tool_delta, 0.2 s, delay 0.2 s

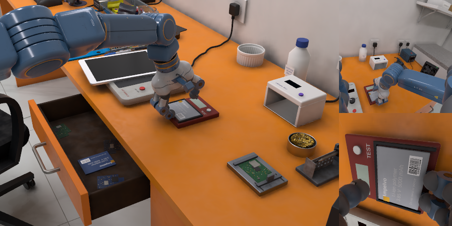R 37 528 891, 29 94 16, -83 33 -45, 57, tips 0 -40 110, 15 39 112, -15 39 112. L -240 147 909, 99 8 -8, -5 -32 -95, 115, tips 0 72 116, 15 -71 117, -15 -71 117. Camera 1321, 1 53 85, 100 -2 0

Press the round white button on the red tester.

R500497481500500500499t500500500i500500499m500500500 L500500500
